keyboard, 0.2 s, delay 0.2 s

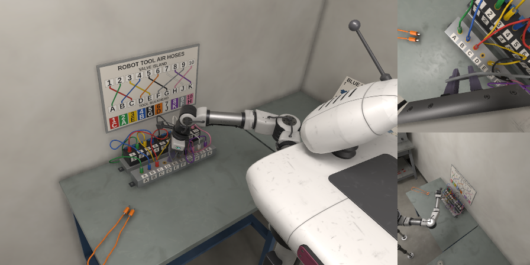R -67 877 1008, -30 95 4, -6 -7 100, 21. Base. Camera 1025, 3 60 80, 100 -6 0

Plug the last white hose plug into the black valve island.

> d5 r1 w10 k3 e3 j1 x3
